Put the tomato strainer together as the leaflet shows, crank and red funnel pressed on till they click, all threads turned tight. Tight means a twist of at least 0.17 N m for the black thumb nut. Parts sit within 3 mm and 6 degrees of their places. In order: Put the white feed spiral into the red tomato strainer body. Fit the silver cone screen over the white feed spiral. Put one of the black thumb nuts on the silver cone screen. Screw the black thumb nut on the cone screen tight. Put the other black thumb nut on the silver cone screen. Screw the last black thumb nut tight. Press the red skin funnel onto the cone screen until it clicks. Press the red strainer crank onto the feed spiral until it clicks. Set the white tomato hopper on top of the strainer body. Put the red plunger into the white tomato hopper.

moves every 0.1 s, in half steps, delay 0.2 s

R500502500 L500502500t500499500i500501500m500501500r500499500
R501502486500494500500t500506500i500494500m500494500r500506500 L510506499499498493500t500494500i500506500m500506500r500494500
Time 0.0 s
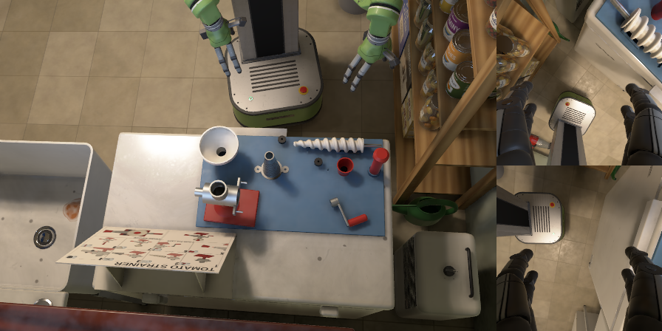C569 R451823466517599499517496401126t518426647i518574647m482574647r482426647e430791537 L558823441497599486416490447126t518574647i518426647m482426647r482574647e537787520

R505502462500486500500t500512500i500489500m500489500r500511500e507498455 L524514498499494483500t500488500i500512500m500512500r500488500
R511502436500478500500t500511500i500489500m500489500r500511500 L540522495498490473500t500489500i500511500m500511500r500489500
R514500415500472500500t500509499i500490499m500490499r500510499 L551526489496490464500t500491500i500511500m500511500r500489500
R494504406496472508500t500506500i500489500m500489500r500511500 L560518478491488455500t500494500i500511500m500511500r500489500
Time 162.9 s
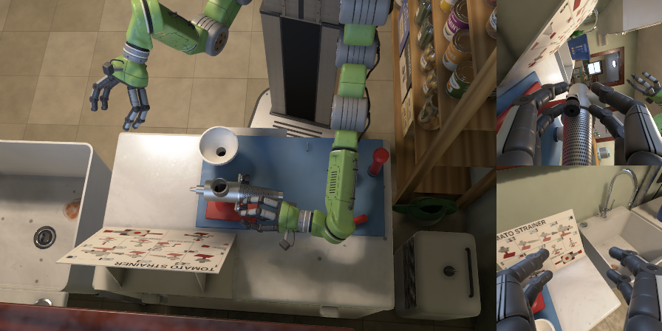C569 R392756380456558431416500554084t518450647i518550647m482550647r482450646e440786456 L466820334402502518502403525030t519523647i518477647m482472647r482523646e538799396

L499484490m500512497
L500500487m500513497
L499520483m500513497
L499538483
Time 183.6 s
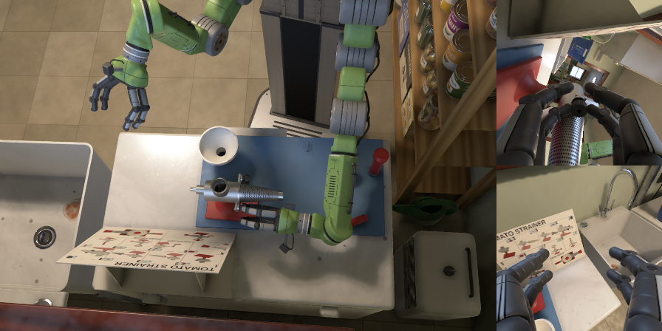C569 R392756380456558431416500554084t518450647i518550647m482550647r482450646e440786456 L465826334402497517497408461013t519514647i518485646m482482647r482519647e537797393

Lt500491496i500513494m500523490r500478491
L501500502500502500500t500497499i500504498m500519492r500483493
Lt500504502i500494503m500508497r500493498
Lt500507502i500490503m500504498r500497499
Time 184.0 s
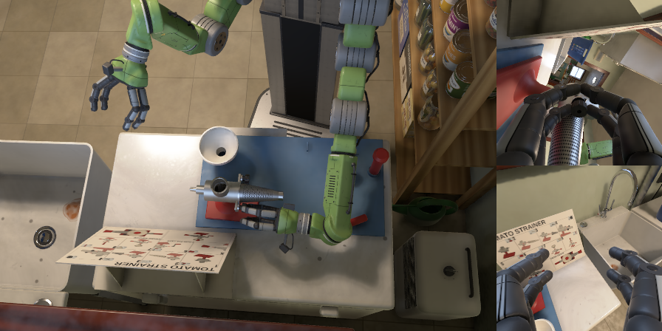C569 R392756380456558431416500554084t518450647i518550647m482550647r482450646e440786456 L465826334402497517496408461000t519507643i518495642m482483646r482518646e537797393

Li500492503
Lt500499499i500502499m500512495r500490496
Lt500489496i500515494m500522491r500480492
L501500502497500500500t500481491i500526486m500533483r500468484
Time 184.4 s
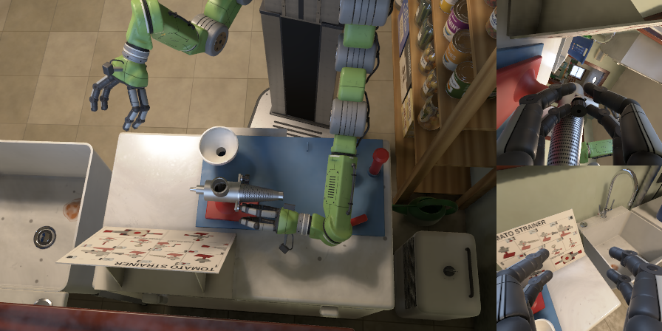C569 R392756380456558431416500554084t518450647i518550647m482550647r482450646e440786456 L465826334402497518496408461010t519513645i518487645m482482646r482518646e537797392

L501500502486500502500t500483490i500524485m500536479r500465481
L503498500474500503500t500491495i500513492m500529486r500473487
L503496500469500503500t500498498i500503498m500519492r500482493
L503496500466500503500t500505502i500493503m500510497r500492498
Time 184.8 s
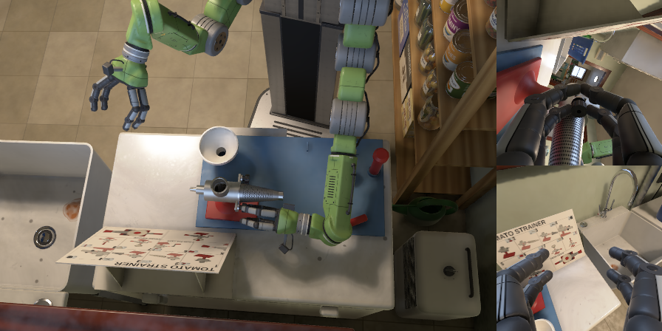C569 R392756380456558431416500554084t518450647i518550647m482550647r482450646e440786456 L464826334402497518497406467000t519506642i518496641m482484646r482517645e537797392

L501496502466500503500t500509503i500489504m500505499r500497500
L501496502467500504500t500507502r500497499
L500496500467500504500t500497498i500504498m500516494r500486494
L500496497467500504500t500485493i500520490m500527487r500474488
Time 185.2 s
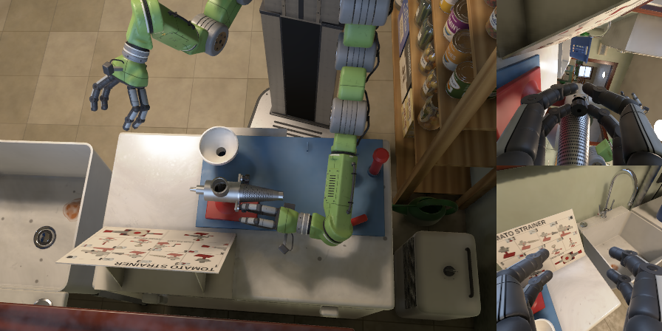C569 R392756380456558431416500554084t518450647i518550647m482550647r482450646e440786456 L465825334402500518499400490008t519513645i518489644m482482647r482519647e537798393

L502496499467500504500t500477488i500531481m500539477r500463479
L502494499467500504500t500482490i500525484m500540475r500461477
L502494499467500504500t500489494i500516491m500532482r500469484
L502494499466500503500t500496498i500507497m500524489r500478490
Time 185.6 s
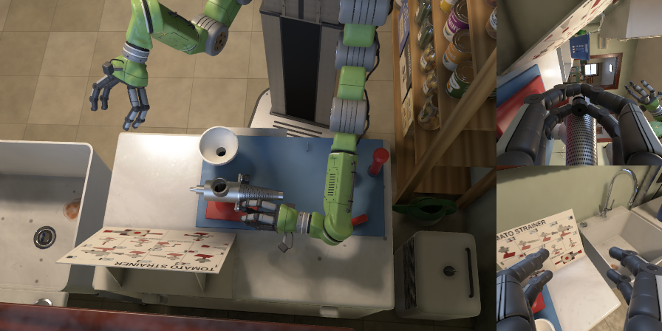C569 R392756380456558431416500554084t518450647i518550647m482550647r482450646e440786456 L465824334402501519501401514000t519506642i518496640m482484646r482517646e537799394

L501496502466500503500t500503501i500497502m500514495r500487496
L503496503469500503500t500510503i500488504m500504498r500497499
L503498503481500503500i500488504m500504499r500497499
Lt500502501i500496501m500510497r500492497
